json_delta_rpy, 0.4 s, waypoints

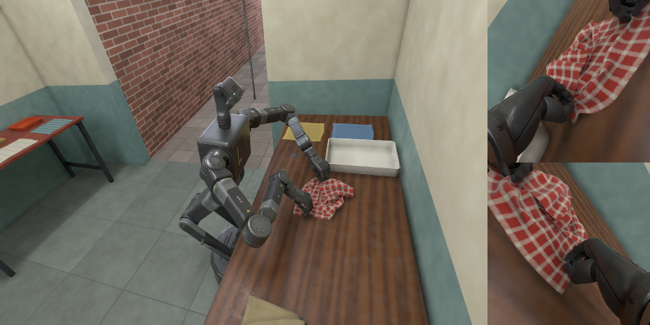R 394 -90 15, 2 -8 -100, 98 21 1, 0, tips 17 51 119, 21 63 125, 4 58 124, -12 55 122, -28 57 109. L 453 155 14, 11 3 -99, -81 59 -7, 0, tips 17 -46 121, 21 -59 125, 4 -59 125, -13 -54 122, -27 -57 109. Base. Camera 524 -1006 986, -33 75 -58, 94 31 -13

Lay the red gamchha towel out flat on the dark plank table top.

{"right": {"position": {"x": -1.7, "y": -1.0, "z": 4.2}, "rotation": {"roll": -0.5, "pitch": 0.8, "yaw": 0.0}, "thumb": {"thumb_x": 2.0, "thumb_y": 17.9, "thumb_z": -10.1}, "index": {"index_x": -1.0, "index_y": -21.0, "index_z": -8.0}, "middle": {"middle_x": 0.3, "middle_y": -6.7, "middle_z": -3.1}, "ring": {"ring_x": 0.0, "ring_y": 0.4, "ring_z": 0.0}, "little": {"little_x": 0.0, "little_y": -0.1, "little_z": 0.0}}, "left": {"position": {"x": -1.6, "y": 0.9, "z": 4.1}, "rotation": {"roll": 0.4, "pitch": 0.6, "yaw": 0.1}, "thumb": {"thumb_x": 2.4, "thumb_y": -22.2, "thumb_z": -12.2}, "index": {"index_x": -0.8, "index_y": 18.5, "index_z": -7.3}, "middle": {"middle_x": -0.1, "middle_y": 8.9, "middle_z": -4.1}, "ring": {"ring_x": 0.0, "ring_y": 1.0, "ring_z": 0.0}, "little": {"little_x": 0.0, "little_y": 1.0, "little_z": 0.0}}}
